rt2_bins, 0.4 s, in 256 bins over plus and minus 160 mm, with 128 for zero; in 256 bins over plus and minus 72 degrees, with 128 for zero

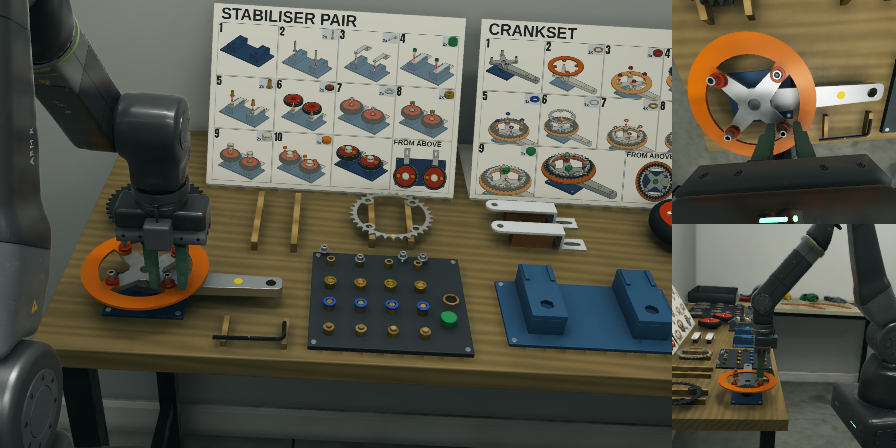R 403 -132 58, 0 0 -100, -11 -99 0, 25. Base. Camera -441 -231 737, 81 -11 -57, -10 -99 5

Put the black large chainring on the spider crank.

0 130 128 142 128 128 128 196 128 128 128
